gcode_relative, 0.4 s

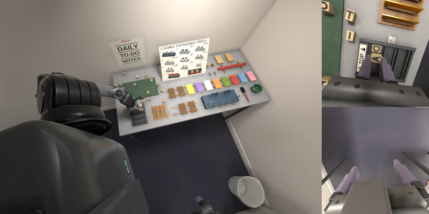R 275 -281 1001, 0 0 -100, 0 -100 0, 94. L 156 441 863, 20 -3 -98, -18 -98 0, 25. Base. Head 66 69. Camera 183 51 1783, 15 33 -93, 91 -41 0

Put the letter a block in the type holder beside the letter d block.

T2 G91 G1 X-0.6 Y0.3 Z-2.2 A0.0 B0.0 C0.0 S13.7
